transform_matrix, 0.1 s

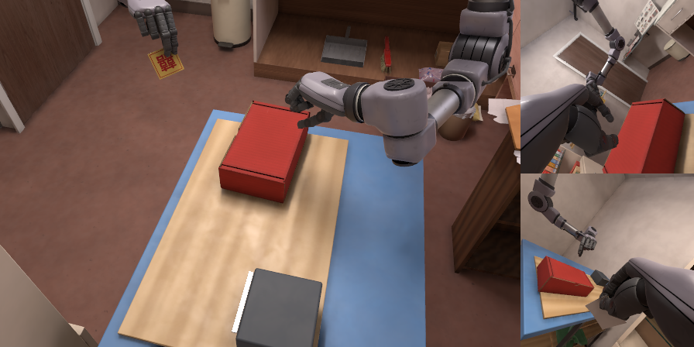R 431 -225 998, 22 51 -83, 24 80 55, 0, tips 15 43 124, 21 53 124, 5 51 125, -12 43 55, -28 40 51. L 402 108 979, 21 -50 -84, 24 86 -45, 11, tips 15 -28 124, 22 -65 125, 5 -43 74, -11 -40 66, -27 -38 60. Base. Camera 918 461 1515, -50 -43 -75, -66 75 0
right matrix: -0.946 0.238 0.218 0.431 0.318 0.799 0.511 -0.225 -0.053 0.553 -0.832 0.998; gripper: 0.000; thumb: 0.015 0.043 0.124; index: 0.021 0.053 0.124; middle: 0.005 0.051 0.125; ring: -0.012 0.043 0.055; little: -0.028 0.040 0.051
left matrix: -0.947 0.240 0.214 0.402 0.106 0.861 -0.497 0.108 -0.303 -0.448 -0.841 0.979; gripper: 0.011; thumb: 0.015 -0.028 0.124; index: 0.022 -0.065 0.125; middle: 0.005 -0.043 0.074; ring: -0.011 -0.040 0.066; little: -0.027 -0.038 0.060
base: 0.000 0.000 0.000

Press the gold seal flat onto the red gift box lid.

right matrix: -0.974 0.146 0.172 0.426 0.218 0.805 0.552 -0.181 -0.058 0.576 -0.816 0.991; thumb: 0.023 0.080 0.101; index: 0.019 0.032 0.113; middle: 0.005 0.028 0.111; little: -0.027 0.040 0.051
left matrix: -0.900 0.369 0.231 0.401 0.206 0.828 -0.521 0.106 -0.384 -0.422 -0.821 0.976; index: 0.022 -0.065 0.126; middle: 0.005 -0.043 0.073
